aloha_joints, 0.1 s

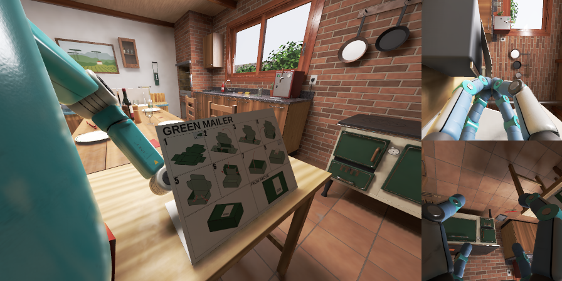R joints 67 93 -52 131 91 -66 -3, 418 -305 1110, 42 21 -88, 40 83 39, 94, tips 0 -53 123, 54 0 124, 0 54 123, -53 0 123. L joints 30 67 -89 103 -54 -82 3, 452 451 869, 97 25 0, -18 69 70, 0, tips 0 6 123, 7 0 124, 0 -7 122, -6 0 124. Torso joints 493. Base. Head 50 23. Camera 137 71 1123, 60 70 -38, 76 -65 0
[0.521, 1.174, -1.545, 1.795, -0.949, -1.425, 0.061, 0.00, 0.000, 0.006, 0.123, 0.007, 0.000, 0.124, 0.000, -0.007, 0.122, -0.006, 0.000, 0.124, 1.167, 1.630, -0.910, 2.287, 1.586, -1.157, -0.046, 0.74, 0.000, -0.053, 0.123, 0.054, 0.000, 0.124, 0.000, 0.054, 0.123, -0.053, 0.000, 0.123, 0.493, 0.000, 0.000, 0.000, 0.867, 0.393]

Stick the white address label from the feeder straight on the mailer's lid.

[0.522, 1.269, -1.540, 1.951, -0.938, -1.457, 0.008, 0.00, 0.000, -0.006, 0.115, -0.010, 0.000, 0.113, 0.000, 0.007, 0.113, 0.012, 0.000, 0.112, 1.167, 1.629, -0.910, 2.285, 1.586, -1.158, -0.046, 0.74, 0.000, -0.053, 0.123, 0.054, 0.000, 0.124, 0.000, 0.054, 0.124, -0.053, 0.000, 0.123, 0.493, 0.000, 0.000, 0.000, 0.865, 0.394]
